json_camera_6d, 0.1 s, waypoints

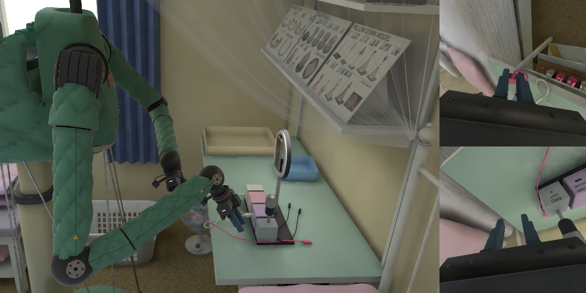R 75 278 1417, 49 82 29, 17 -42 89, 33. L -146 247 1598, 29 90 -34, 31 24 92, 15. Base. Camera 959, 5 -92 -40
{"right": {"position": [0.075, 0.278, 1.417], "rotation": [-0.852, 0.390, 0.350, 0.173, -0.422, 0.890], "gripper": 0.033}, "left": {"position": [-0.146, 0.247, 1.598], "rotation": [-0.906, 0.368, 0.211, 0.313, 0.245, 0.918], "gripper": 0.015}, "base": [0.000, 0.000, 0.000]}

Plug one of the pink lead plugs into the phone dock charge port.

{"right": {"position": [0.076, 0.278, 1.413], "rotation": [-0.845, 0.415, 0.336, 0.172, -0.385, 0.907], "gripper": 0.033}, "left": {"position": [-0.167, 0.244, 1.608], "rotation": [-0.909, 0.366, 0.201, 0.306, 0.254, 0.918], "gripper": 0.000}, "base": [0.000, 0.000, -0.001]}
